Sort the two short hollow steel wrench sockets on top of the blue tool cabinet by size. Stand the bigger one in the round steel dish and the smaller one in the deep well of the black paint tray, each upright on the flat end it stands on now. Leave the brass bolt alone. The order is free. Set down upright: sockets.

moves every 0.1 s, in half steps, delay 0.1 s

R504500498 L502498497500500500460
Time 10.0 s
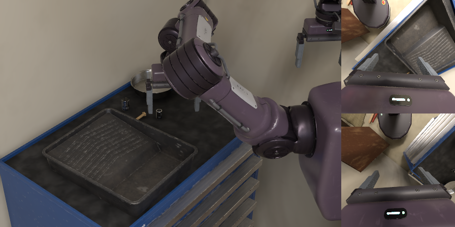C535 R608696584500600500401500489110e679629558 L509714554500600500401500489110e518637479

L493504514503502499460
R502498497 L478514543510506499460
R501498498 L463526569514510500500
L453532584517512499460
L450532589517514499500
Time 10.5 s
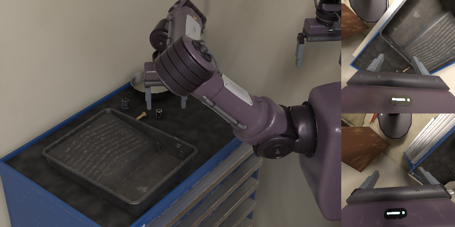C535 R608696584500600500401500489110e679629558 L503718566501600507400501494073e514639484

L452530590519514501500
L452530590519514501500e474520557
L452530590520514499500e476522561
L451530592520514499500e476526561
L451530592522514500500e480530563
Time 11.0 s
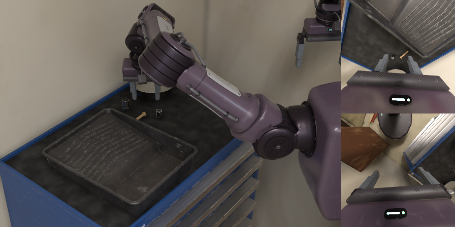C535 R608696584500600500401500489110e679629558 L489727591505597523400503508054e506645500

L451532592521512502500
L452534590519512501500
L459536583519512501500
L467538572517512499500
L477532552514510500500
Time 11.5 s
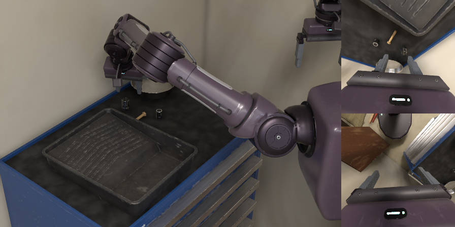C535 R608696585500600500401500489110e679629558 L475738615509592538402501520054e502653517

L488528533
L498518518504502501500
L503506507
L502498501
hold
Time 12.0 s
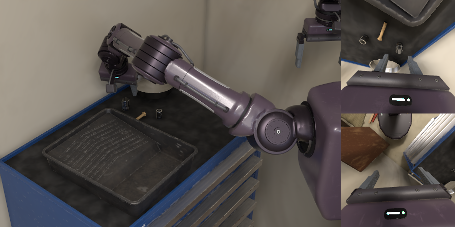C535 R608696584500600500401500489110e679629558 L472744623510590542403500524054e501659525

hold
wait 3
L506496494
hold
L503496495
hold
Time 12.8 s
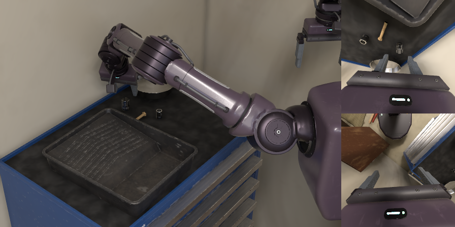C535 R608696584500600500401500489110e679629558 L472744622510590542403500524054e500659524

hold
L504522505503500499500
L502546511
L501556513
L501548513
